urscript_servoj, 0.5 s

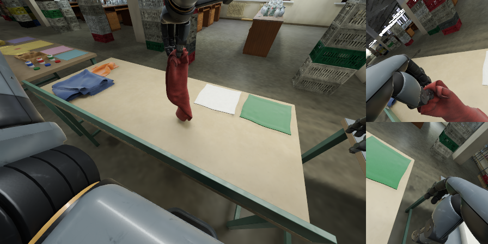R joints 108 108 -102 110 -98 62 -133, 529 -365 1000, 0 0 -100, 94 -33 0, 70, tips 17 4 123, 27 90 125, 6 90 124, -16 90 121. L joints 143 80 -110 106 -95 96 -94, 512 226 1172, 14 12 -98, -71 -68 -18, 0, tips 17 -39 123, 24 -56 125, 6 -55 125, -13 -49 121. Torso joints 561. Base. Head 24 48. Camera 122 32 1314, 61 27 -74, 41 -91 0
servoj([1.8779, 1.8810, -1.7813, 1.9284, -1.7118, 1.0828, -2.3247]) # right
rq_move(69) # right
set_thumb([0.017, 0.004, 0.123]) # right
set_index([0.027, 0.090, 0.125]) # right
set_middle([0.006, 0.090, 0.124]) # right
set_ring([-0.016, 0.090, 0.121]) # right
servoj([2.4950, 1.3906, -1.9186, 1.8564, -1.6559, 1.6741, -1.6395]) # left
rq_move(255) # left
set_thumb([0.017, -0.039, 0.123]) # left
set_index([0.024, -0.056, 0.125]) # left
set_middle([0.006, -0.055, 0.125]) # left
set_ring([-0.013, -0.049, 0.121]) # left
set_torso([0.561])
set_base([0.000, 0.000, 0.0000])
set_head([0.4203, 0.8375])

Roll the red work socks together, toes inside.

set_index([0.027, 0.090, 0.124]) # right
set_ring([-0.016, 0.091, 0.121]) # right
servoj([2.4624, 1.5388, -1.8787, 1.9418, -1.6654, 1.4795, -1.9022]) # left
set_thumb([0.022, -0.072, 0.106]) # left
set_index([0.022, -0.035, 0.115]) # left
set_middle([0.006, -0.043, 0.119]) # left
set_base([0.000, 0.000, 0.0003])
set_head([0.4217, 0.8377])
